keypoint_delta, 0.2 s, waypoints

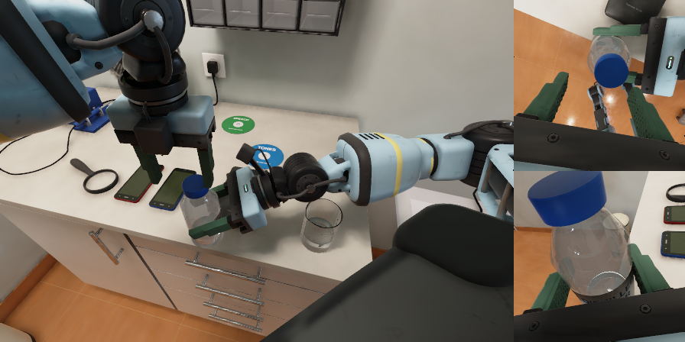R -110 367 268, -93 33 -16, -17 0 99, 62. L -112 252 257, -1 100 0, 100 1 -9, 70. Camera 472, 0 69 73, 100 0 0

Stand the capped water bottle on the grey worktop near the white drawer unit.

R522490511493500517503500504 L476474475500500500500500500
